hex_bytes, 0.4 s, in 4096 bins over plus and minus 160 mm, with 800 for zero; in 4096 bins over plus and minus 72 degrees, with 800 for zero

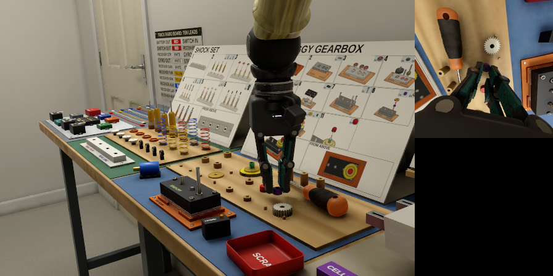R 104 251 696, -1 100 0, -100 -1 -1, 15. Camera 291, -1 24 97, 100 6 0

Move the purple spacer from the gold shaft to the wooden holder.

8047FA8C87FC7F9803E9F
